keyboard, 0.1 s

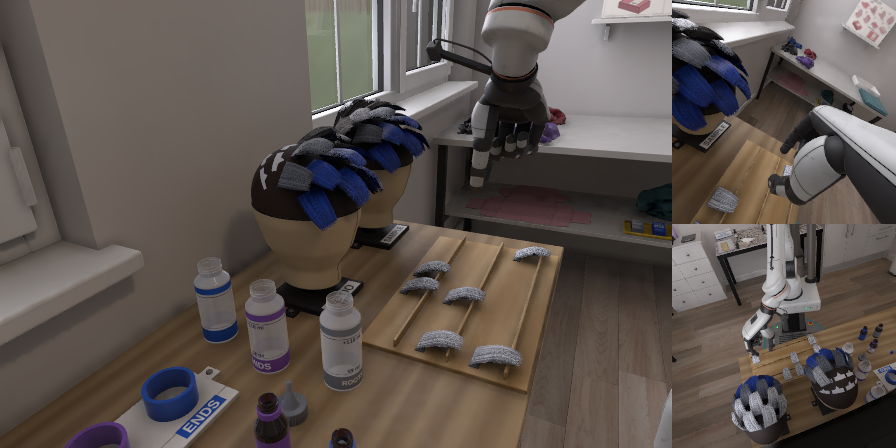R 252 261 802, -15 99 3, 49 5 87, 26, tips 22 33 177, 22 100 178, 9 61 105, -14 57 93, -30 55 85. Base. Camera 449, -2 39 92, 100 4 0

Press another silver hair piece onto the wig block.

> d17 f15 s2 i1
